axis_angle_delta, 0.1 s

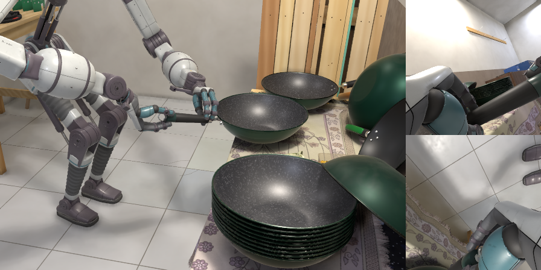R 553 -164 671, 70 69 -19, -35 10 -93, 27, tips 21 27 154, 30 73 155, 6 76 155. L 656 -55 652, 42 -67 -61, -58 32 -75, 23, tips 22 -37 153, 29 -80 155, 6 -81 154. Base. Camera 1251 -1411 1347, -36 81 -46, 91 42 2

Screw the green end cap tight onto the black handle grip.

right position: 0.0 0.0 0.0; gripper: 1.0; thumb: 0.0 1.2 -0.2; index: 0.0 -0.8 -0.3; middle: 0.0 -0.5 -0.2
left position: 0.0 0.0 0.0; rotation: -0.35 0.35 0.87 0.2; gripper: 0.8; thumb: 0.3 -2.0 -0.6; index: 0.0 1.4 -0.4; middle: 0.0 0.6 -0.2
base: 0.0 0.0 0.0
